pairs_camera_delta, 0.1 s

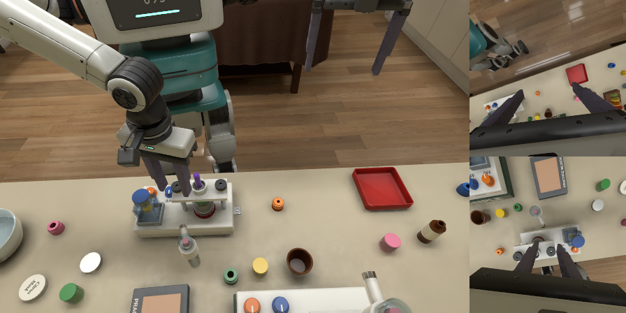R -132 67 566, 4 66 75, -96 -19 21, 47. L 229 -193 552, 4 65 75, 99 10 -14, 128. Base. Camera 663, -4 -65 -76

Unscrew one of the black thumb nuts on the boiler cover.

R: position x=-3 y=-8 z=+10 rotation rx=+1.0 ry=+17.0 rz=+19.7 | L: position x=+0 y=+0 z=+1 | base forward=+0 left=+0 turn_left=+0.0
